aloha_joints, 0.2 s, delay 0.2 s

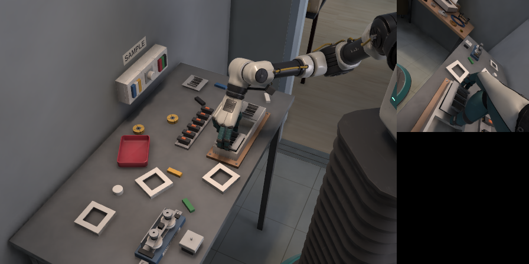R joints -7 45 114 67 -69 -37, 382 -314 63, 1 0 -100, 62 79 1, 73, tips 15 0 125, 24 88 125, 6 88 125, -10 42 56, -22 42 51. Torso joints 440. Base. Camera 665 672 1042, -13 -72 -68, -98 18 0
[-0.119, 0.793, 1.993, 1.173, -1.210, -0.643, 0.76, 0.015, 0.000, 0.125, 0.024, 0.088, 0.125, 0.006, 0.088, 0.125, -0.010, 0.042, 0.056, -0.022, 0.042, 0.051, 0.440, 0.000, 0.000, 0.000]

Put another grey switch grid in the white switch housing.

[-0.118, 0.771, 1.983, 1.149, -1.220, -0.650, 0.61, 0.016, 0.011, 0.126, 0.023, 0.082, 0.126, 0.006, 0.084, 0.125, -0.011, 0.042, 0.056, -0.022, 0.042, 0.051, 0.440, 0.000, 0.000, 0.000]
